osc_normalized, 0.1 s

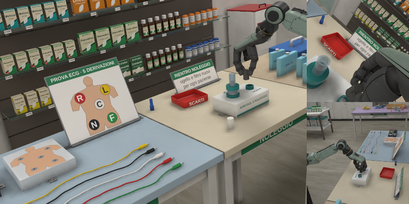R 518 128 996, 0 -1 -100, 99 11 0, 14, tips 20 39 148, 31 73 150, 7 71 150, -14 51 68. Base. Camera -395 1202 1452, 77 -51 -37, -59 -80 -12

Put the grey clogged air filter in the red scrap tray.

[0.116, 0.063, -0.035, 0.000, -0.001, 0.037, 1.00, 0.000, 0.000, 0.000, 0.000, 0.000, 0.000, 0.000, 0.000, 0.000, 0.000, 0.000, 0.000, 0.000, 0.000, 0.000]
